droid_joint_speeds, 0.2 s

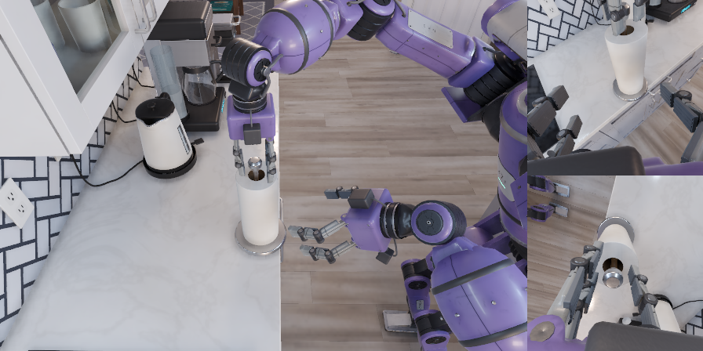R joints 139 38 -101 62 -57 89 134, 657 27 283, 0 0 -100, 100 8 0, 48. L joints 44 79 -8 143 -126 59 -135, 535 133 237, 75 -44 -50, -50 -86 0, 128. Torso joints 463. Camera 603 584 828, 4 -69 -72, -100 -2 -4

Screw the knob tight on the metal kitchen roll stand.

[-0.11, 0.10, 0.26, 0.15, -0.21, 0.09, -1.82, 0.63, 0.02, -0.01, -0.01, -0.01, 0.00, 0.01, 0.00, 0.00, -0.001]
